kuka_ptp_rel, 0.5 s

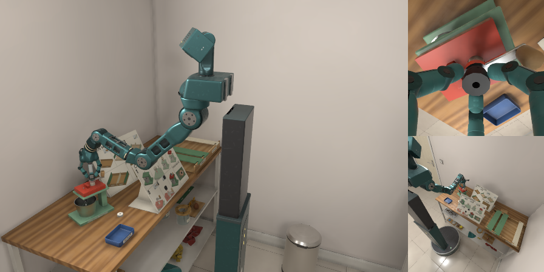R joints 1 38 77 7 -76 169, 641 7 1060, 1 0 -100, -98 -18 -1, 32, tips 0 -24 152, 21 12 152, -21 12 152. Torso joints 821. Base. Camera -343 1187 1861, 28 -89 -37, -95 -31 2

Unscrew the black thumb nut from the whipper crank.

PTP_REL {A1 4.48, A2 4.51, A3 -8.88, A4 24.32, A5 -9.71, A6 -39.33}
GRIP(10.4)
SET_thumb({thumb_x 0.0, thumb_y 21.7, thumb_z -10.7})
SET_index({index_x -26.6, index_y -15.6, index_z -16.6})
SET_middle({middle_x 26.6, middle_y -15.7, middle_z -16.6})
